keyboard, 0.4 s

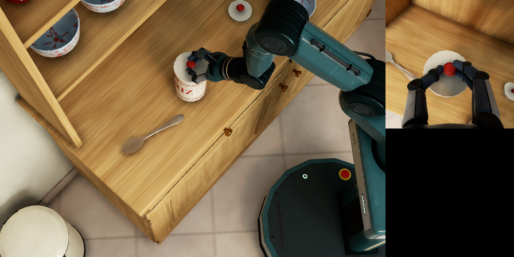R -1 1357 653, -69 62 38, 34 -19 92, 15, tips 0 -16 122, 10 12 123, -10 14 123. Camera 2408, 0 94 33, 100 0 0

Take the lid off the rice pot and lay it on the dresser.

> d2 r22 s1 x15 thumb 0 7 -5 index 0 -6 -3 middle 0 -4 -2
